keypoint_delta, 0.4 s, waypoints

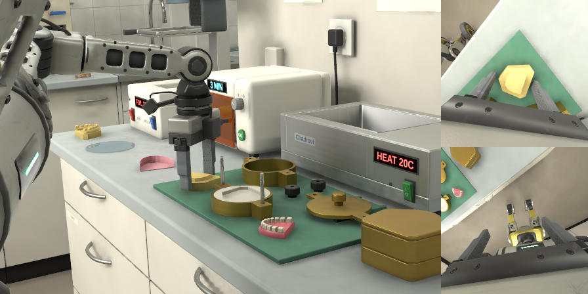R -14 22 625, 0 100 0, 13 0 -99, 110. L -56 334 1191, 0 100 0, 47 0 88, 77. Base. Camera 1271, -1 23 97, 100 4 0

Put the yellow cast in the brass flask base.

L500496500489500479511500521 B500500500
